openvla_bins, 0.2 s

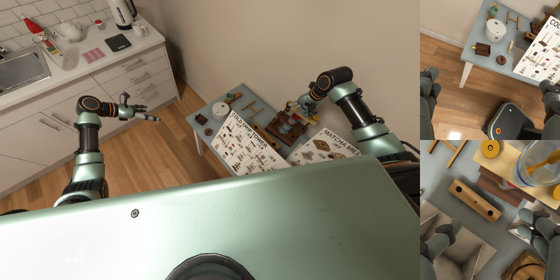R 431 -139 697, 6 27 96, 98 16 -11, 74, tips 0 -46 146, 12 45 147, -12 45 147. L -299 -131 700, 65 -5 76, 69 46 -56, 126, tips 0 75 145, 12 -74 147, -12 -74 147. Base. Camera 890, 0 -43 -90

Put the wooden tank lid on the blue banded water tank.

120 127 140 130 126 122 150 128 128 128 128 128 128 128 128 128 128 128 128 128 128 128 255 128 128 128 128 128 128 128 128 128 128 128 128
